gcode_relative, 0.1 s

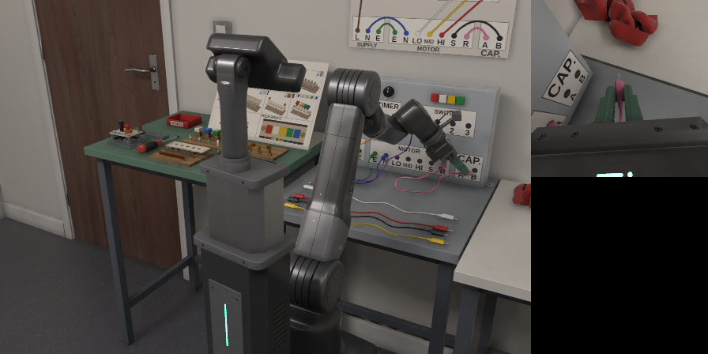R 687 -98 86, 39 -58 -71, -84 -55 -1, 12. Base. Camera -795 -580 671, 71 59 -38, 63 -78 -2

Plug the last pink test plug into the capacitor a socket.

G91 G1 X-1.4 Y1.7 Z3.2 A0.1 B-0.1 C4.0 S0.3
